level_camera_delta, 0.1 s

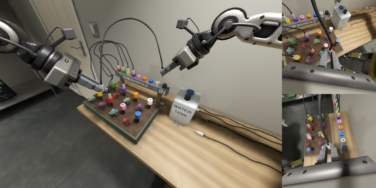R 97 182 363, -56 76 33, 50 -2 87, 12. L -148 194 270, 61 76 23, 34 1 -94, 12. Base. Head 0 40. Camera 437, 0 64 77, 100 0 0

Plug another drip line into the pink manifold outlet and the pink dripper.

R473512546505513507488 L505519505503495493488 B500500500 E500500
